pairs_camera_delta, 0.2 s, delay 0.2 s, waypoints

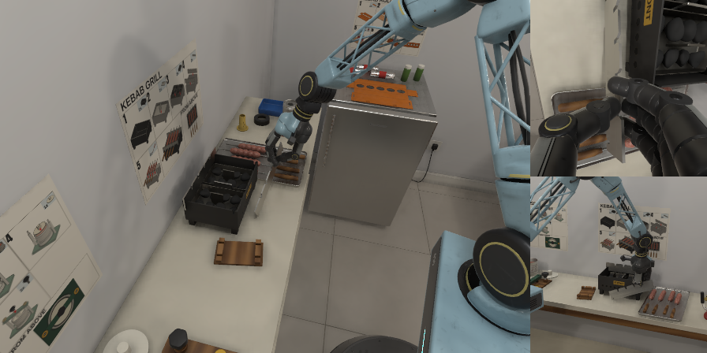R 39 -66 1088, -39 67 63, -89 -45 -7, 0, tips 0 -9 174, 30 -4 173, 0 12 179, -30 8 178. Base. Camera 1658, 4 -75 -66

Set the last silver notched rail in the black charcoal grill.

position x=-5 y=+25 z=-3 rotation rx=-2.3 ry=-0.4 rz=+1.1 grip=+1 thumb thumb_x=+0 thumb_y=+13 thumb_z=-5 index index_x=+0 index_y=+0 index_z=+0 middle middle_x=+0 middle_y=-26 middle_z=-14 ring ring_x=+0 ring_y=-11 ring_z=-5 | base forward=-1 left=+0 turn_left=+0.0
